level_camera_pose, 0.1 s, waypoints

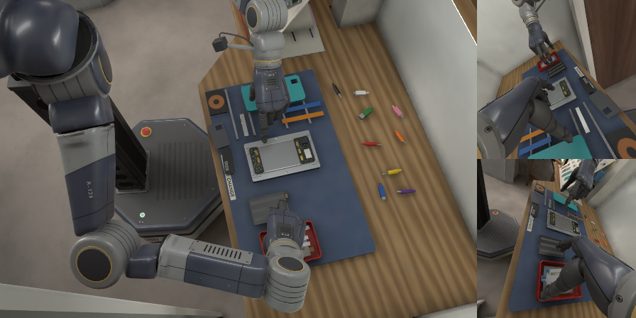R 41 862 165, -7 100 0, 17 1 99, 96, tips 15 -11 124, 23 104 125, 6 104 125, -10 40 66, -22 39 59. L 17 837 440, -14 99 -8, -23 5 97, 72, tips 15 13 123, 15 -105 124, 6 -43 74, -10 -40 66, -22 -39 59. Base. Camera 920, -3 93 37, 100 4 0
R510716291493600500517501599096t500500500i500500500m500500500r500500500l500500500 L504709360486599492477505597072t500500500i500500500m500500500r500500500l500500500 B500500500

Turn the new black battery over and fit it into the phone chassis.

R510715294494600501539502592096r500500499l501500500 L504709360486599491476505597071m500500499r500501499
